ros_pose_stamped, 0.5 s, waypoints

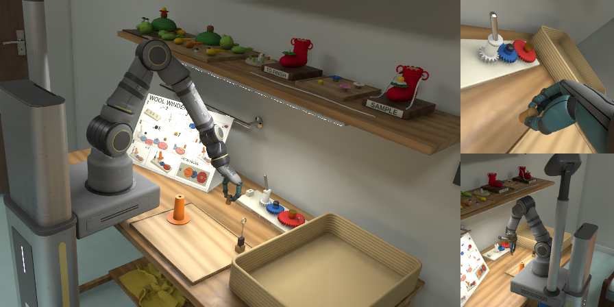R 383 -203 94, -2 10 -99, 17 -98 -10, 10, tips 13 28 104, 20 52 105, 6 50 105. Base. Camera -587 -1003 811, 70 59 -41, 67 -73 10
pose: {position: {x: 0.3833, y: -0.2026, z: 0.0936}, orientation: {x: -0.995, y: -0.084, z: 0.006, w: 0.051}}
gripper: {position: 0.0103}
thumb: {thumb_x: 0.0127, thumb_y: 0.0282, thumb_z: 0.1043}
index: {index_x: 0.0204, index_y: 0.0518, index_z: 0.1054}
middle: {middle_x: 0.0056, middle_y: 0.0505, middle_z: 0.1046}
base: {forward: 0.0000, left: 0.0000, turn_left: 0.000}

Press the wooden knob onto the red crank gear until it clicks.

pose: {position: {x: 0.4457, y: -0.2909, z: 0.1119}, orientation: {x: -0.954, y: -0.294, z: 0.015, w: 0.051}}
gripper: {position: 0.0000}
thumb: {thumb_x: 0.0147, thumb_y: 0.0402, thumb_z: 0.0993}
index: {index_x: 0.0184, index_y: 0.0443, index_z: 0.1029}
middle: {middle_x: 0.0050, middle_y: 0.0461, middle_z: 0.1031}
base: {forward: 0.0002, left: 0.0000, turn_left: 0.000}
